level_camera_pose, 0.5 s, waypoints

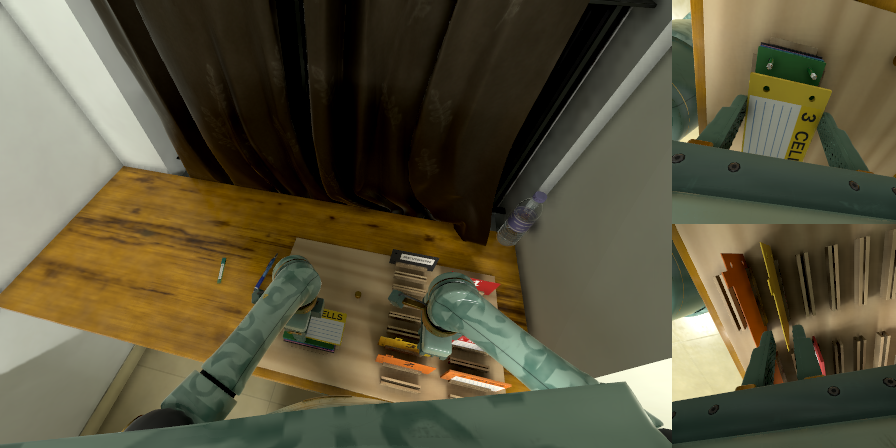R 189 666 187, -1 100 0, 23 0 97, 20. L -71 702 242, 1 100 0, 23 0 97, 75. Base. Camera 1540, 0 80 60, 100 0 0
R547666297499600500523500597020 L482675311501600500523500597075 B500500500

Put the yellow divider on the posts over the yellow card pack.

R547667297 L481676311501600500522500597073
